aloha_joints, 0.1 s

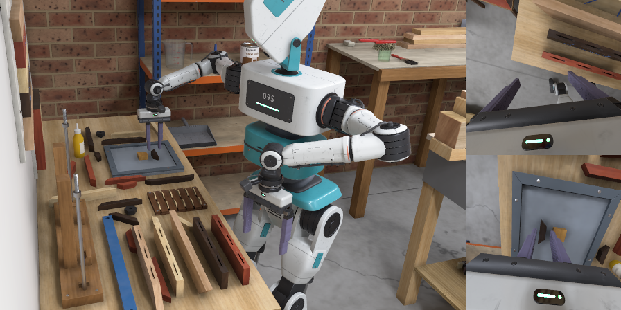R joints 95 124 -112 110 -99 75 -78, 173 -588 65, 0 0 -100, 91 -41 0, 34. L joints 108 56 -118 117 -87 74 -121, 400 250 138, 0 0 -100, 0 -100 0, 128. Torso joints 362. Base. Camera 1347 1035 957, -65 -64 -42, -72 69 6
[1.887, 0.972, -2.054, 2.050, -1.512, 1.296, -2.113, 1.00, 1.660, 2.163, -1.949, 1.922, -1.724, 1.300, -1.364, 0.27, 0.362, 0.000, 0.000, 0.000]

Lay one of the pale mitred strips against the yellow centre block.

[1.888, 0.972, -2.053, 2.049, -1.510, 1.298, -2.115, 1.00, 1.678, 2.136, -1.880, 2.031, -1.719, 1.398, -1.228, 0.27, 0.361, 0.000, 0.000, 0.000]
